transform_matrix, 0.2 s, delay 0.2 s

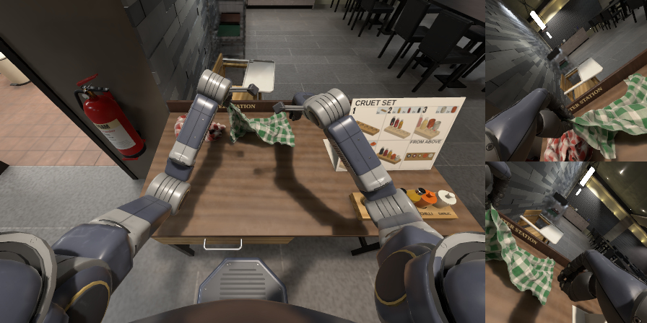R 596 -184 1038, 29 -2 -96, 96 -5 29, 0, tips 16 44 123, 25 51 126, 5 49 125, -10 41 60, -22 40 55. L 680 58 1037, 29 1 -96, -96 0 -29, 0, tips 13 -39 125, 24 -47 125, 6 -51 126, -10 -43 56, -22 -42 51. Base. Head 0 54. Camera 107 0 1452, 58 0 -81, 0 -100 0
right matrix: 0.052 0.956 0.289 0.596 0.999 -0.049 -0.017 -0.184 -0.002 0.290 -0.957 1.038; gripper: 0.000; thumb: 0.016 0.044 0.123; index: 0.025 0.051 0.126; middle: 0.005 0.049 0.125; ring: -0.010 0.041 0.060; little: -0.022 0.040 0.055
left matrix: 0.003 -0.957 0.290 0.680 -1.000 -0.001 0.006 0.058 -0.006 -0.290 -0.957 1.037; gripper: 0.000; thumb: 0.013 -0.039 0.125; index: 0.024 -0.047 0.125; middle: 0.006 -0.051 0.126; ring: -0.010 -0.043 0.056; little: -0.022 -0.042 0.051
base: 0.000 0.000 0.000
head: 0.000 0.949

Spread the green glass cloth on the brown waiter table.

right matrix: 0.052 0.956 0.289 0.596 0.999 -0.049 -0.017 -0.184 -0.002 0.289 -0.957 1.037; thumb: 0.016 0.045 0.122; index: 0.024 0.050 0.126; middle: 0.005 0.050 0.125; ring: -0.010 0.042 0.059; little: -0.021 0.040 0.055
left matrix: 0.002 -0.957 0.290 0.683 -1.000 0.000 0.006 0.055 -0.006 -0.290 -0.957 1.037; thumb: 0.020 -0.078 0.105; index: 0.018 -0.031 0.116; middle: 0.005 -0.033 0.115; ring: -0.010 -0.044 0.056; little: -0.021 -0.041 0.052
base: -0.002 0.002 0.000
